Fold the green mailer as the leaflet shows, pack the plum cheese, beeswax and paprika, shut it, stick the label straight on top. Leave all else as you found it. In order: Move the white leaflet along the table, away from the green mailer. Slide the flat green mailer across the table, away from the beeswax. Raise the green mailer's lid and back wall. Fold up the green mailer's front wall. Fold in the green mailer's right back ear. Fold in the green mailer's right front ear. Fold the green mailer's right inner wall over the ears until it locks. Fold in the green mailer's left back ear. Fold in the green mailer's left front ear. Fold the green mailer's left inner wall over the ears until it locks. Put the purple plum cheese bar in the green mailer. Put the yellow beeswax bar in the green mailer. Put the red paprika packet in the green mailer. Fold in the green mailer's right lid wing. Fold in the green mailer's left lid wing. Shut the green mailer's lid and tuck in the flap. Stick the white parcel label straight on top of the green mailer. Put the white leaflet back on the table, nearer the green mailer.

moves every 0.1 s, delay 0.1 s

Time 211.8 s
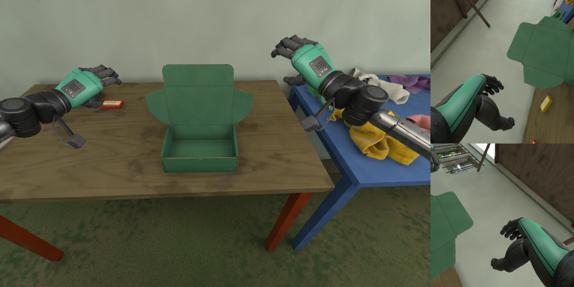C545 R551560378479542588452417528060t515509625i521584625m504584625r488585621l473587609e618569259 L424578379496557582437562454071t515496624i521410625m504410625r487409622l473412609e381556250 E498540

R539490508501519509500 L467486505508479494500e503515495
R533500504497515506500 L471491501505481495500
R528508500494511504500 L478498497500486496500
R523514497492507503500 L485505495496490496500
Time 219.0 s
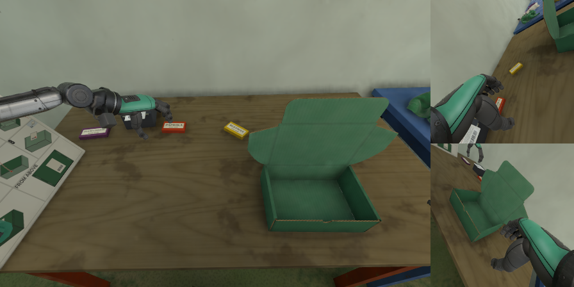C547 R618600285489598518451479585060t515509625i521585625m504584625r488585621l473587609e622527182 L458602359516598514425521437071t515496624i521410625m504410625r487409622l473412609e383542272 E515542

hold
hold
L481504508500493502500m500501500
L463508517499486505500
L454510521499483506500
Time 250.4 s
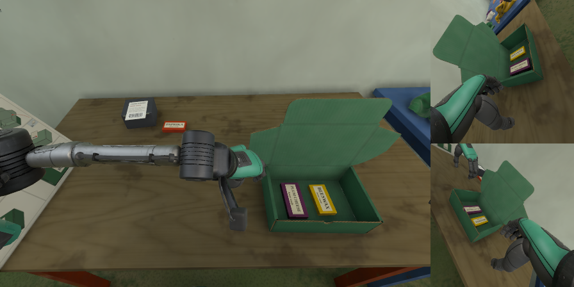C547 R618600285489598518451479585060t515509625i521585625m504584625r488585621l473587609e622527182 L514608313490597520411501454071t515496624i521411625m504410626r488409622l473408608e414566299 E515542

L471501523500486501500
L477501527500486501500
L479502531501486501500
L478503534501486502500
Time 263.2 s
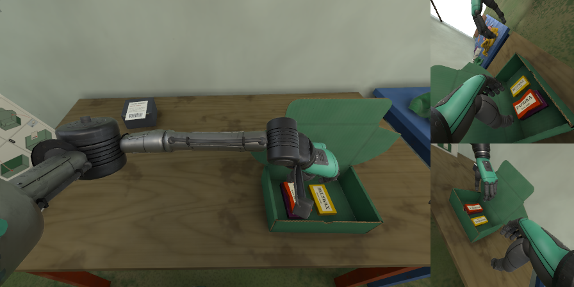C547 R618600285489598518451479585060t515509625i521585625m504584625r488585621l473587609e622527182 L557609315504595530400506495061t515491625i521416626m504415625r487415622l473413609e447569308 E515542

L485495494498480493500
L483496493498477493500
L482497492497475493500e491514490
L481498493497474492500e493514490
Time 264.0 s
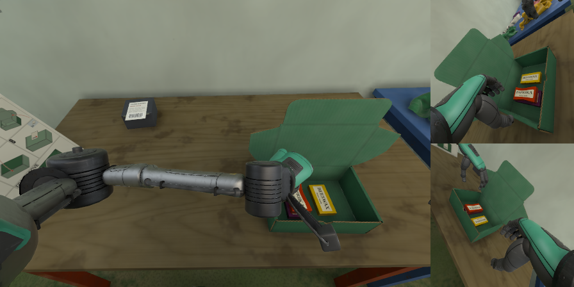C547 R618600285489598518451479585060t515509625i521585625m504584625r488585621l473587609e622527182 L543606309507596526429523434061t515491625i521416626m504415625r487415622l473413609e439581300 E515542

L481500492497473493500e505516487
L482500492497476493500e505514488
L488501494498485496500
hold
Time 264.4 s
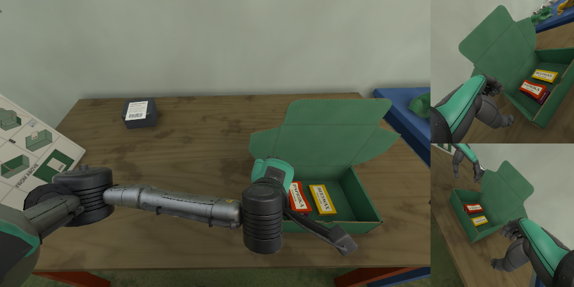C547 R618600285489598518451479585060t515509625i521585625m504584625r488585621l473587609e622527182 L534606306510597524462526411061t515491625i521416626m504415625r487415622l473413609e440588294 E515542

L500500500500499501500
hold
hold
hold
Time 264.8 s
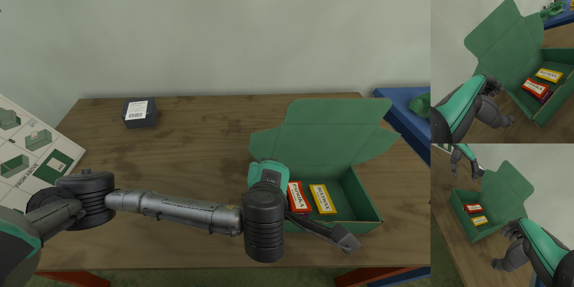C547 R618600285489598518451479585060t515509625i521584625m504584625r488585621l473587609e622527182 L533606306509597524467526409061t515491625i521416626m504415625r487415622l473413609e441589294 E515542

B499497501
B497492504
B494485507
B492479510
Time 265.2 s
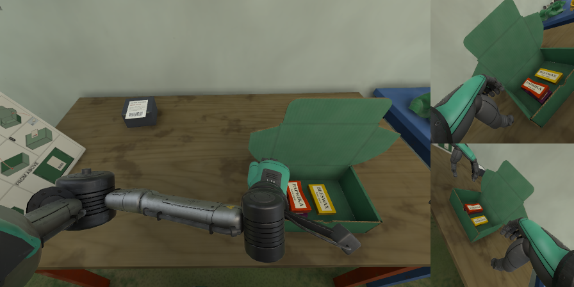C547 R618600285489598518451479585060t515509625i521585625m504584625r488585621l473587609e622527181 L534606305509597524467526409061t515491625i521416626m504415625r487415622l473413609e441589294 E515542

B490474512
B488469515
B486465517
B486461518
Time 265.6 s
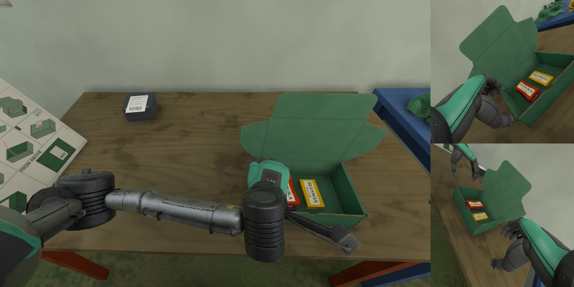C547 R618600285489598518451479585060t515509625i521585625m504584625r488585621l473587609e621527182 L533606306509597524467526409061t515491625i521416626m504415625r487415622l473413609e440589295 E515542

B485458519
B484456521
B483455522
B483455521
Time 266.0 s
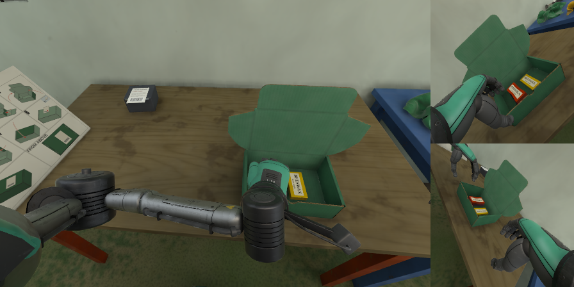C547 R618600285489598518451479585060t515509625i521585625m504584625r488585621l473587609e620527182 L533606306509597524467526409061t515491625i521416626m504415625r487415622l473413609e440589296 E515542

B483455521
B484457521
B485459520
B485462518
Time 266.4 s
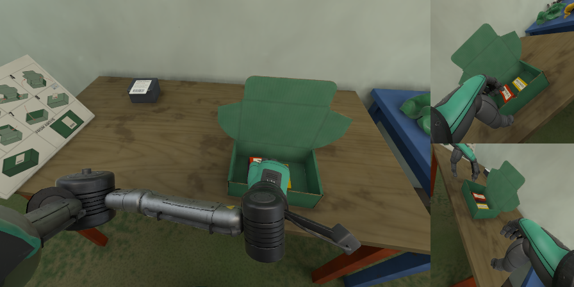C547 R618600285489598518451479585060t515509625i521585625m504584625r488585621l473587609e620527183 L533606306509597524467526409061t515491625i521416626m504415625r487415622l473413609e440589296 E515542

B487465516
B489470514
B490475512
B492481509
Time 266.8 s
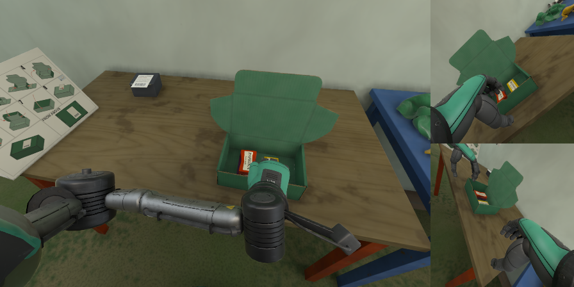C547 R617600285489598518451479585060t515509625i521585625m504584625r488585621l473587609e620527183 L533606306509597524467526409061t515491625i521416626m504415625r487415622l473413609e440589295 E515542

B495486506
B497492504
hold
hold
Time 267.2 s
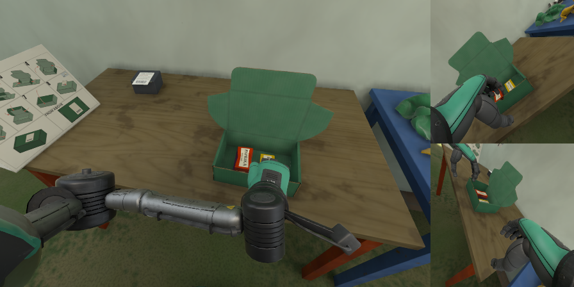C547 R617600285489598518451479585060t515509625i521584625m504584625r488585621l473587609e622527182 L533606306509597524467526409061t515491625i521416626m504415625r487415622l473413609e441589294 E515542

hold
hold
hold
E499500
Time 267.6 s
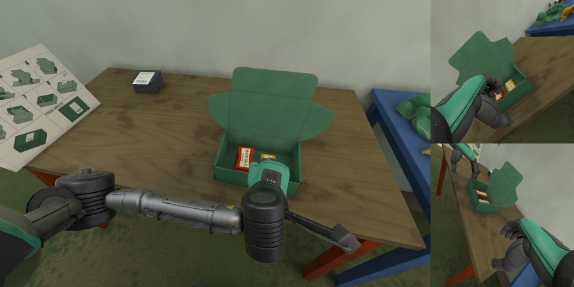C547 R618600285489598518451479585060t515509625i521585625m504584625r488585621l473587609e622527182 L533606306509597524467526409061t515491625i521416626m504415625r487415622l473413609e441589294 E515542

E485498
E462495
E442492
E441492
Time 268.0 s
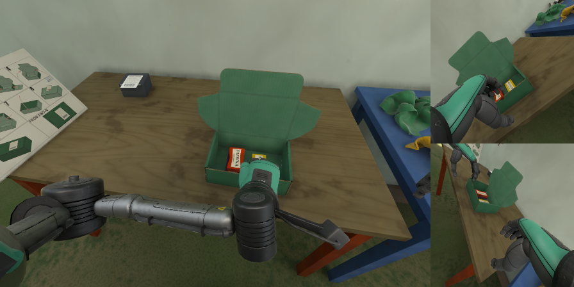C547 R612600294488598517444479580060t515509625i521585625m504584625r488585621l473587609e626527192 L527606308507597525474526407061t515491625i521416626m504415625r487415622l473413609e436589288 E510541

E459494
hold
hold
hold
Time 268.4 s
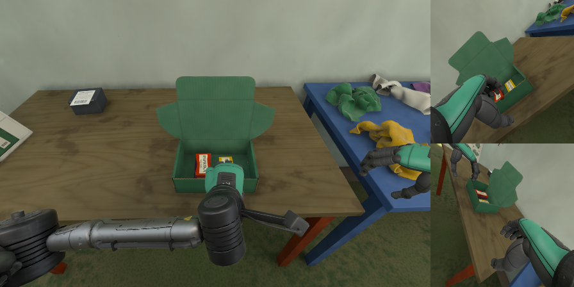C545 R599601312485598515431479570060t515509625i521585625m504584625r488585621l473587609e630527213 L513606310502597526491526404061t515491625i521416626m504415625r487415622l473413609e426590275 E500540

hold
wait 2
R496499515499507507500 L491500512t500497500i500503500m500504500r500504500l500503500
R491498529498514514500 L481501523t500491500i500509500m500510500r500509500l500509500
R488499536497518517500 L478503528t500489500i500511500m500512500r500512500l500511500
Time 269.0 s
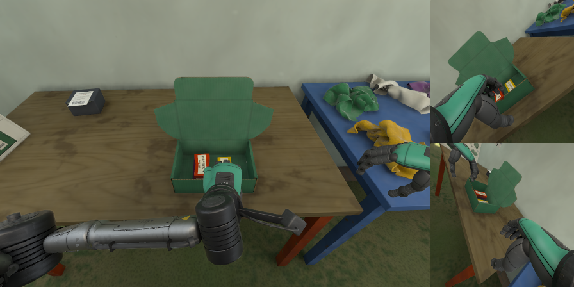C545 R598601315482597515435477572060t515509625i521585625m504584625r488585621l473587609e630528216 L511606312502597526491526404060t515491625i521416626m504416626r487416622l473414609e425589275 E500540

R489499536497518517500 L479505526t500489500i500512500m500512500r500512500l500510500
R490499535497519518500 L481506523t500491500i500506500m500506500r500506500l500503500
R490499535497520519500 L483506521t500496500i500505500m500504500r500504500l500504500
R489499534497520519500 L485507518t500500499l500504500e486492498
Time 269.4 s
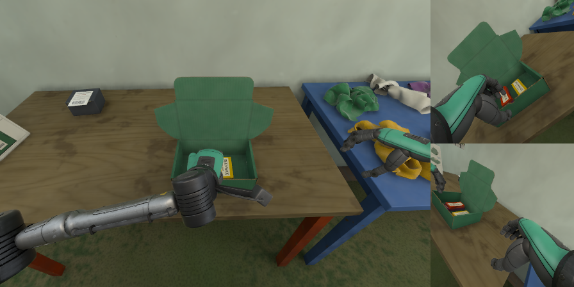C545 R593600330462591518463468587060t515509625i521585625m504584625r488585621l473587609e632534224 L502608323502597525491526404033t515478625i521429626m504430626r487429622l473425610e416586273 E500540

R489499535498520519500 L488508515t500496499i500505499m500503499
R489499535498521519500 L490509512t500498500i500501500m500501500
R488499534497521520500 L493509509
R488499534497521520500 L496511504
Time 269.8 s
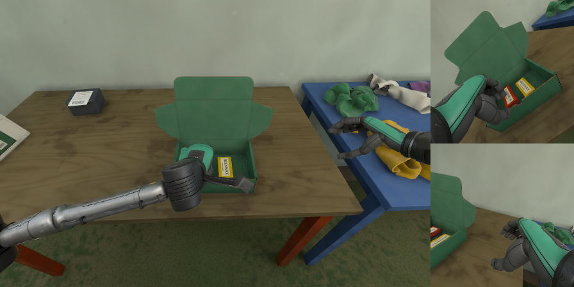C545 R588599345444578528500466594060t515509625i521585625m504584625r488585621l473587609e632541233 L497612330502597526491526404027t515475624i521433625m504432625r487431622l473429610e411583272 E500540

R488499534497520519500 L499512501i500499500
R488498534497520519500 L500514500
R487498534497520518500 L500516500
R487500533497520518500 L500519500
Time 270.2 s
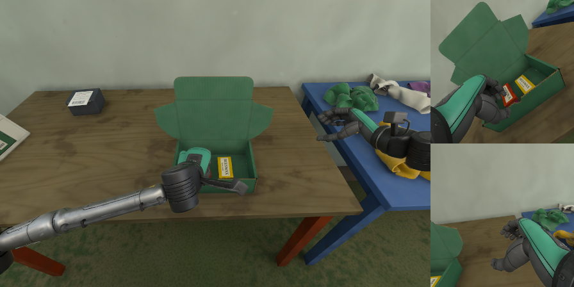C545 R583598360434562543536476590060t515509625i521585625m504584625r488585621l473587609e630547242 L496617331502597526491526404028t515475625i521432626m504432626r487431622l473429610e410584270 E500540

R487500534497519518500 L500520500
R487500534497518517500e485524526 L500517499
R488499532497517515500e483526523 L500512499
R492501519498511510500 L500507500
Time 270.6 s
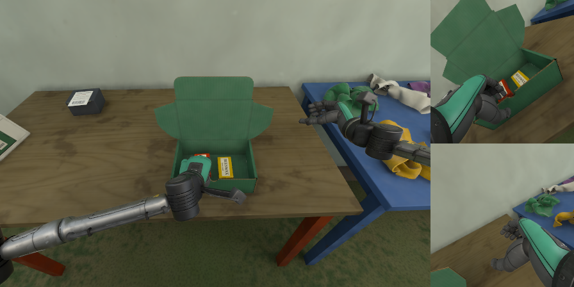C545 R577598376434547559563493577060t515509625i521585625m504584625r488585621l473587609e625555254 L496625331502597526491526404028t515475625i521432626m504432626r487431622l473429610e411587268 E500540

L500502500
hold
L500499499
hold
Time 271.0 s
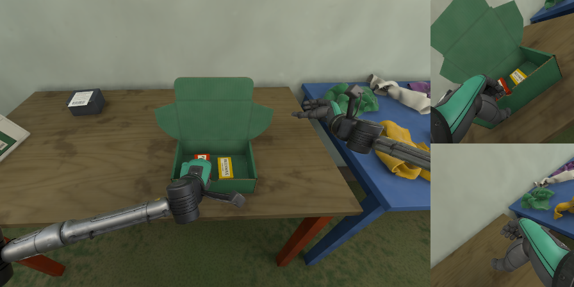C545 R575598381436542564571500571060t515509625i521585625m504584625r488585621l473587609e622560258 L496627331502597526491526404028t515475625i521432626m504432626r487431622l473429610e411587267 E500540

R500499500
R498500503 Lt500494500i500506500m500506500r500506500l500505500
R495501507
R492502509 Lt500494500i500506500m500506500r500506500l500505500
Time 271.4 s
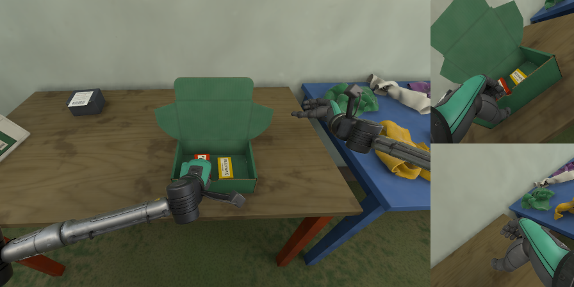C545 R575598382436542564571500571060t515509625i521585625m504584625r488585621l473587609e622560258 L496627331502597526491526404022t515472625i521434626m504435626r487434622l473432610e411587267 E500540

R491502509 L499500500t500495500i500506500m500506500r500506500l500506500
R490502507 Lt500495500i500506500m500506500r500506500l500506500
R489501506 Lt500495500i500507500m500506500r500506500l500506500
R489501504 Lt500495500i500507500m500506500r500506499l500506500
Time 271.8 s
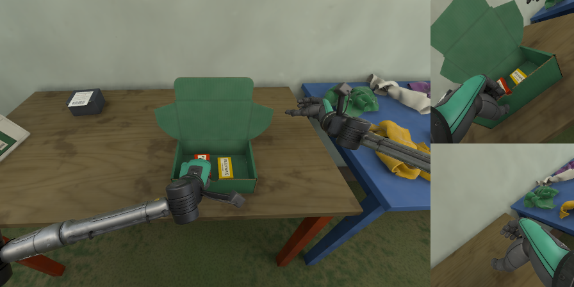C545 R571599385436542564571500571060t515509625i521585625m504584625r488585621l473587609e619562262 L496627331502597526491526404008t515466625i521442626m504442626r487441622l473439610e411587267 E500540

R487500502 Lt500495500i500507500m500506500r500506499l500506500
R485500500 Lt500496499i500503499m501501499r500507500l500508499
R482500499 Lt501486495i499507497m501502498r500506500
R480501497 Lt503474488i499513493m501505496
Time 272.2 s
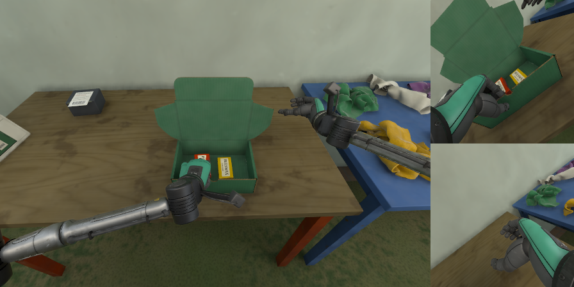C545 R565600386436542564571500571060t515509625i521585625m504584625r488585621l473587609e616564264 L496627331502597526491526404001t515463625i521447626m504447625r487449622l473447609e411587267 E500540

R479500495 L500502500t504468483i498517491m500508496r501505498
R481500494e497502504 L500505500r501506497
R487499496 L500508500t503469484i496518491
R494500499 L501510499
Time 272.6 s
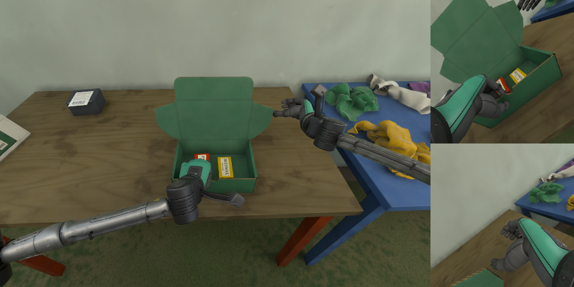C545 R557599384436542564571500571060t515509625i521585625m504584625r488585621l473587609e615566266 L496627332502596526491526404000t517461624i526448625m504449624r487450622l473448609e411587267 E500540

R499501500 Li494518492l501502499
L500510500t503470485m501507497r502506497
hold
Lt504469485i497518492r501505498l501501500
hold
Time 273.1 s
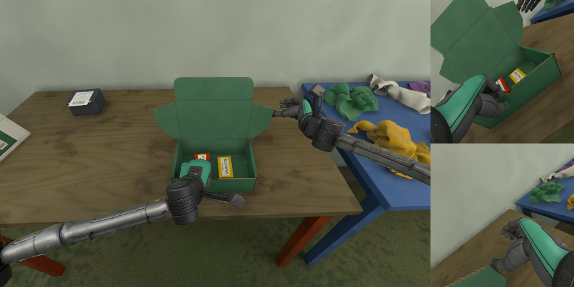C545 R556599384436542564571500571059t515510625i521585625m504584625r488585621l473587609e615566267 L496627332503596527491527404000t516460623i522448626m504449624r487450622l472448609e411587268 E500540

R499501500t500499499
R497500491
R494500481t500498499
R493501478
R493500480500499500500t501495500
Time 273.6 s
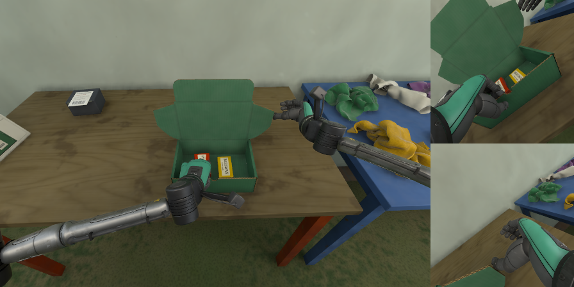C545 R555599380436542564571500571057t514512624i521585625m504584625r488585621l473587609e616565264 L496627332502596527491527404000t516459623i521447626m504448625r487450622l472448609e411587267 E500540

R492500482500497500500
R490500483500495500500t502494500
R488500485500492500500t502494500
R486500487500490500500
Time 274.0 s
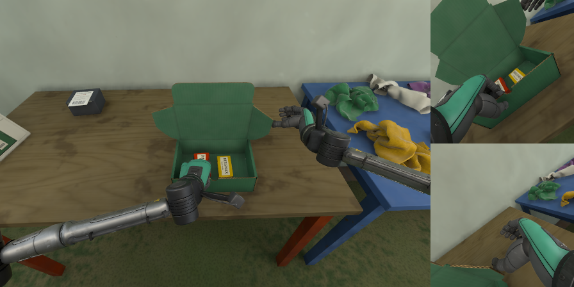C545 R552599371434542562568500573059t514511624i521585625m504584625r488585621l473587609e619565259 L496627332502596527491527404000t516459623i521447626m504448625r487450622l472448609e411587267 E500540

R483501490500488500500t502496500e503493499
R480500494500486500500t502497501
R478499499500484500500
R475500502499482500500
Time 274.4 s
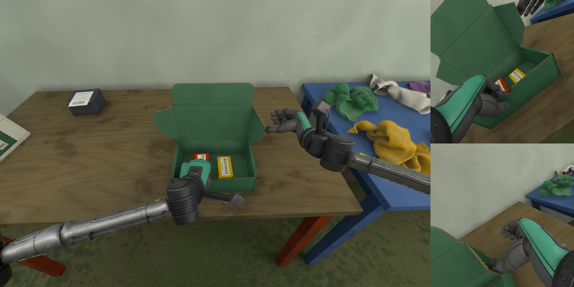C545 R545600366424542550554499584060t515509624i521585625m504584625r488585621l473587609e620563259 L496628332502596527491527404000t516459623i521447626m504448625r487450622l472448609e411587267 E500540

R475500505499480500500
R474499508500478500500t501496500
R474499512500478500500
R477498513500480500500
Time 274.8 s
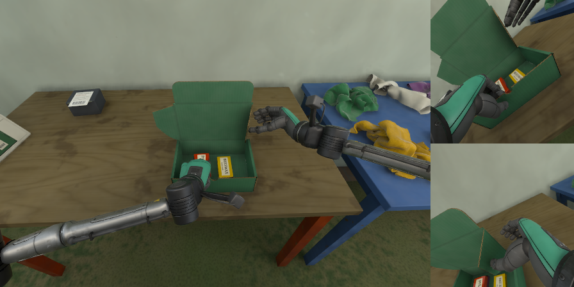C545 R534599367413542525528500596062t516508625i521585625m504584625r488585621l473587609e618558266 L496628332502596527491527404000t516459623i521447626m504448625r487450622l472448609e411587268 E500540

R487498509500488499500
R496500504t501500499
Rt501501499
Rt500502499
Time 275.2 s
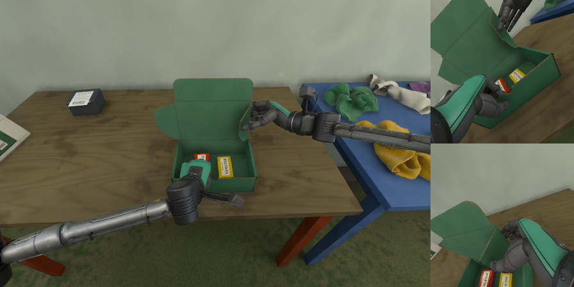C545 R528599370410542508509500600064t515506625i521585625m504584625r488585621l473587609e612549276 L496628332503596527491527404000t516459623i521447626m504448625r487450622l472448609e411587267 E500540

Rt500502500
Rt500502500
R499501502t500503501
R499502503
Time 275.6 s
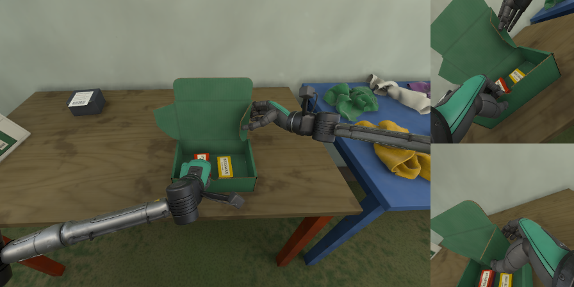C545 R528599369410542509509500600062t515507624i521585625m504584625r488585621l473587609e612549276 L496628332502596527491527404000t516459623i521447626m504448625r487450622l472448609e411587268 E500540

hold
R499501502t500503500
hold
hold
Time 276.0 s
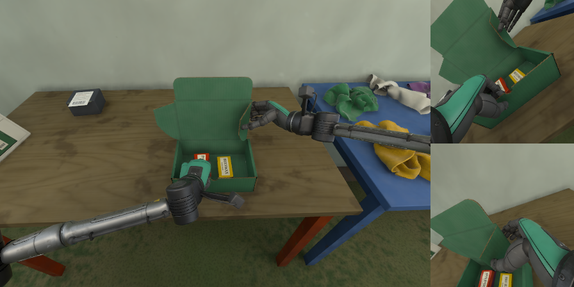C545 R528599370410542509509500600061t515509625i521585625m504584625r488585621l473587609e612549277 L496628332502596527491527404000t516459623i521447626m504448625r487450622l472448609e411587268 E500540

hold
R496500501500496500500t500505500i500495500m500495500r500495500l500494500
R494499500500493500500
R493498501500493500500t500505500i500495500m500495500r500495500l500494500
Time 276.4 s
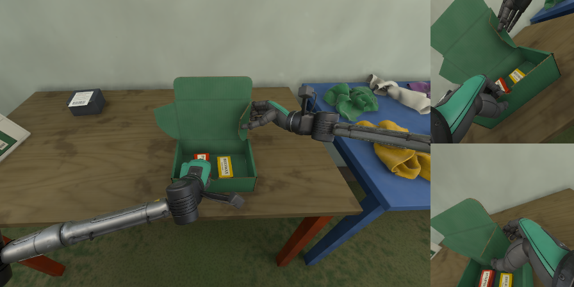C545 R527599370410542507507500600057t515511624i521584625m504583625r488584621l473586609e611549277 L496628332502596527491527404000t516459623i521447626m504448625r487450622l472448609e411587268 E500540

R494499502500493500500t500498500i500495500m500495500r500495500l500494500
R496499503499494500500i500495500m500495500r500495500l500494500
R497499504498496500500t501497500i500495500m500495500r500495500l500494500
R497500505498497500500i500495500m500495500r500495500l500495500
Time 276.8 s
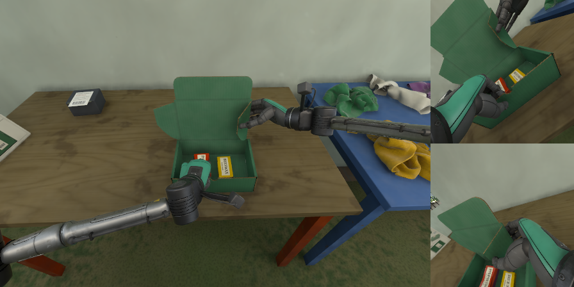C545 R525598370409542497497500600049t514512624i521577625m504576625r488577621l473577609e608546281 L496628332502596527491527404000t516459623i521447626m504448625r487450622l472448609e411587267 E500540

R497500506498497500500i500496500m500495500r500495500l500495500
R496501506497497500500i500496500m500495500r500495500l500495500
R497500506498498500500i500496500m500495500r500495500l500495500
R498500505498499500500i500496500m500495500r500495500l500495500
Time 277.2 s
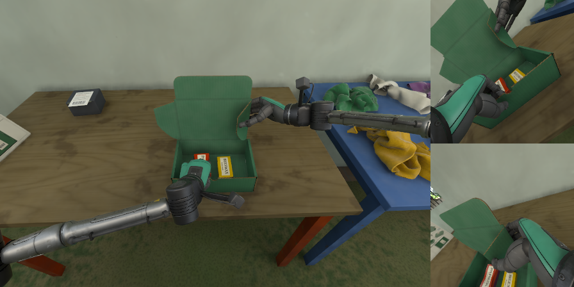C545 R524598371410542491492503600045t514510624i521571625m504570625r488571621l473571609e605544284 L496628332502596527491527404000t516459623i521447626m504448625r487450622l472448609e411587268 E500540

R498501504499499500500i500496500m500495500r500495500l500495500
R498501503499499500500i500496500m500495500r500495500l500495500
Ri500496500m500499500r500495500l500496500
Ri500496500m500501500r500495500l500496500
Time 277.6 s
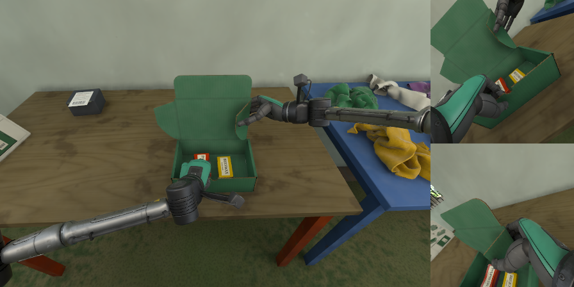C545 R523598372410542489490505599040t514510624i521566625m504565625r488565621l473564609e603543286 L496628332502596527491527404000t516459623i521447626m504448625r487450622l472448609e411587267 E500540

Ri500495500r500495500l500496500
Rt502512499i500497499m500497499r500499500l500499500
Rt503526497i500492497m500493498r500498499
Rt504537492i500487495m500490497r500496498
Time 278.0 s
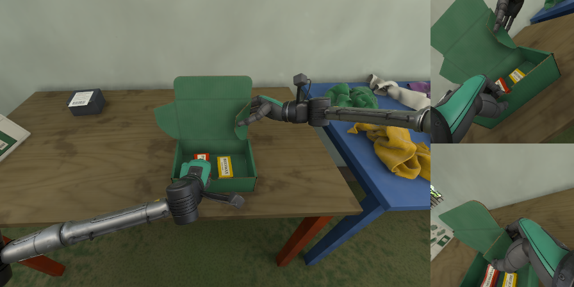C545 R523598372410542489490505599038t514510624i521562625m504565625r488561622l473560609e603543286 L496628332502596527491527404000t516459623i521447626m504448625r487450622l472448609e411587267 E500540

Rt502531492i500485494m500492497r501494498
Rt501522493i499481493m501487496r500497499l500499500
Rt500514495i499482493m501487496l500493500
Rt500509497i499485495m501489497r500501501l500492500
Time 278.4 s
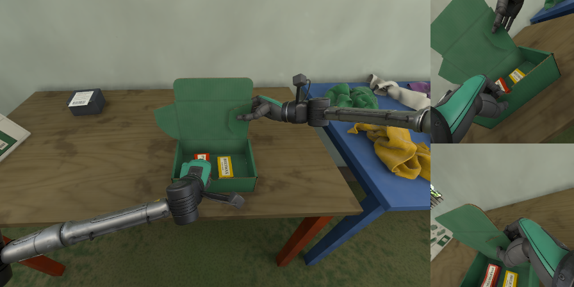C545 R523598372410542489490505599004t516537621i521555623m504556623r488557620l473561609e603543286 L496628332503596527491527404000t516459623i521447626m504448625r487450622l472448609e411587267 E500540

R501502501t499508498i498488496m500491497r500500501l500493500 L500508499
R501504501t499510497 L500506499
R501505501t499514496i498488496m500490497r500499500l500496500 L500504499
R501507500t500518494i499486495m500490496r500498499l500496500 L500503500500500500500
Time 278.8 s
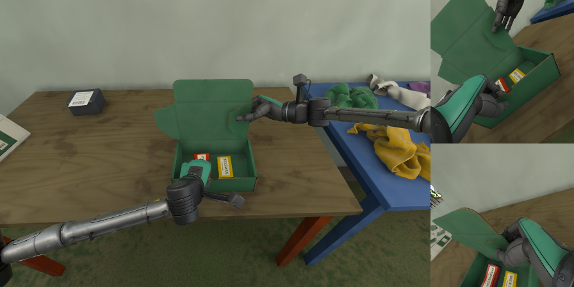C545 R523598372410541489490505599004t516533622i521551623m504552624r488557621l472552609e603543286 L496628332502596526491527404000t516459623i521447626m504448625r487450622l472448609e411587267 E500540

R501509500t500522492i499485493m500489495r500498499l501497499 L501501500
R500510499t500526490i499484492m501489494r500498499 L501499500e500498503
R500510499l501498499
Ri498486493l500499500
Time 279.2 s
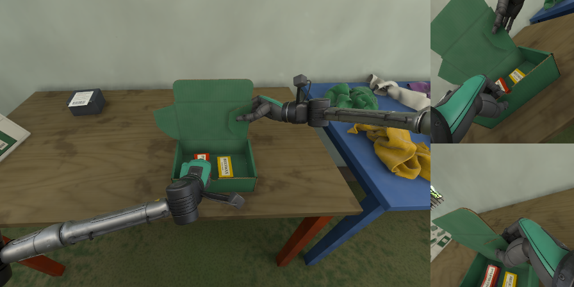C545 R523598373409541489490504599003t516531623i521549624m503550624r488555620l473550609e603544286 L496627332502596526490527404000t516459624i521447626m504448625r486449622l472448609e411587268 E500540

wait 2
Rt497526490 Lt501484494i499510496m501504498r501503499l500501500
L501498501t500499500i500501500m500501500r500501500l500499500
L500497501t500501500i500499500m500499500r500499500
Rt496526489l500498499 L500495500t500501500i500498500m500498500r500498500l500498500
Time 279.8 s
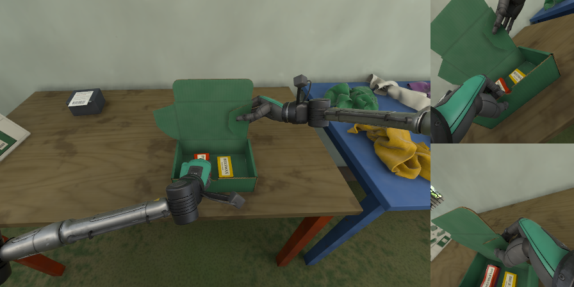C545 R524598373409541489490504599003t518532623i521549624m507550624r488555620l474550609e603544286 L496627332502596526490526404000t516461624i521446626m504448625r487449623l472448610e411587268 E500540

L500489500t500501499i500498499m500498499r500497500l500497500
L500482501t500502499i500497499m500497499r500497500l500497500
L500476501t500508500i500490499m500491500r500490499l500490500
L499474501t500513501i500487500m500487501r501486499l500486500
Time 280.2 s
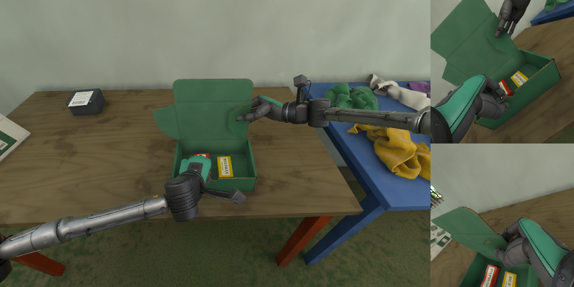C545 R524598373409541489490504599003t518532623i521549624m507550624r488555620l474550609e602544286 L496622331503596527491527404003t516463624i521444626m504445625r486446623l472445609e410586269 E500540

Rt495525490i498486493l501499499 L497475502500499499500t500517501i500484500m500487500r501482500l499483500
L492478503500498497500t500518500i500484500m500486500r501483500l498482500e492491502
L479480504501497494500t500517500i500485500m500485500r500482500l500482500e479487493
Ri497487494l500499500 L466481507501494490500m500486500r500489499l501488499e468484482
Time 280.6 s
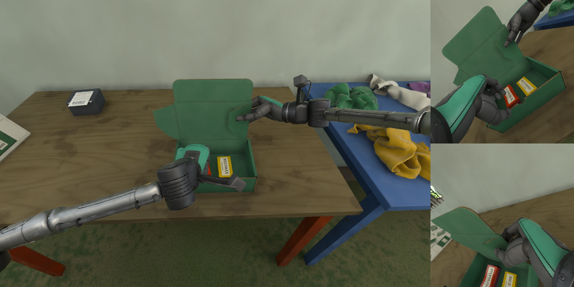C545 R523598373409541489490504599003t518532623i522549624m507550624r488555620l475550609e602544286 L495612332504596527492527404037t515480625i522426625m504430625r487427622l471426610e409583271 E500540

L456484508501492486500r500493499l502494499e460480472
L450484511502491483500m500496500r500498500
Rt494525489i495489494 L447486513503490482500
L447488514503490482500
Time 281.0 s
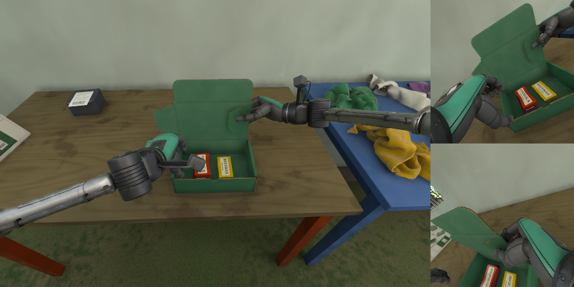C545 R524599373409541489490505599003t518532623i525549624m507550624r488555620l475550609e602544286 L478604335519593530508529405060t515491625i522416625m504416625r487415621l472414609e393575260 E500540

Rt494525490i497488494m498489494l500499499 L448490516502490481500
Ri501485493m498489493l501499499 L449491520502489480500
L451493524503489480500
Ri499487494l500501500 L456496528503489480500
